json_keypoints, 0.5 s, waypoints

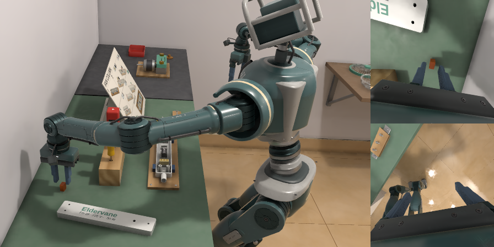R 321 -368 205, 1 0 -100, 0 -100 0, 110. L 522 492 44, 0 0 -100, 92 39 0, 31. Base. Camera -324 1182 862, 44 -76 -49, -84 -53 8
{"right": {"points": [320.0, -368.5, 325.0, 321.2, -303.2, 205.1, 321.2, -433.2, 204.9]}, "left": {"points": [522.2, 492.0, 164.3, 545.2, 501.8, 44.2, 498.5, 481.9, 44.4]}, "base": [0.0, 0.0, 0.000]}

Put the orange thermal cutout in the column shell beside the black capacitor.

{"right": {"points": [320.1, -368.4, 325.0, 321.3, -303.2, 205.1, 321.2, -433.2, 204.8]}, "left": {"points": [521.8, 492.2, 143.8, 542.0, 500.8, 23.7, 500.8, 483.3, 23.8]}, "base": [-0.1, 0.0, 0.000]}
